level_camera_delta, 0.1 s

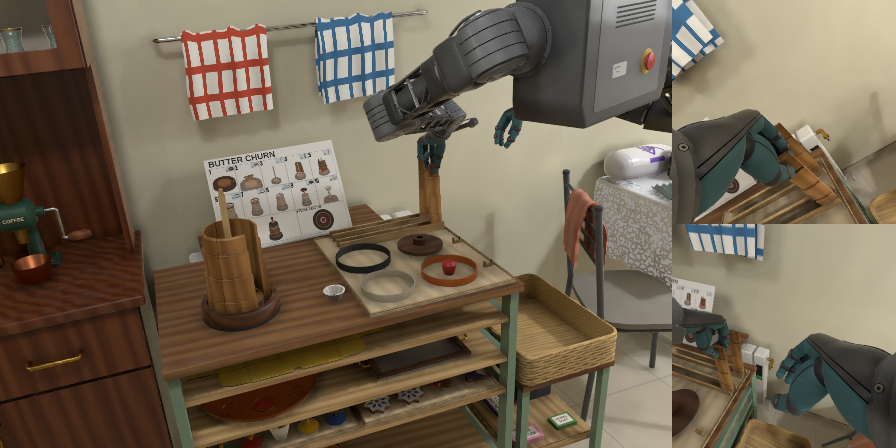R 455 478 1684, -40 91 -12, -29 0 96, 24, tips 15 28 124, 24 66 125, 6 66 126, -10 41 66. L 249 546 1701, -3 100 8, 34 8 -94, 6, tips 15 -34 125, 23 -55 126, 6 -55 126, -10 -40 66. Base. Camera 749, -3 38 92, 100 8 0

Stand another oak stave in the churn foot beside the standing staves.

R500500500500500500501i500500500r500500500 L500500500500500500494t502482494i499508498m500503497r500500497 B500500500
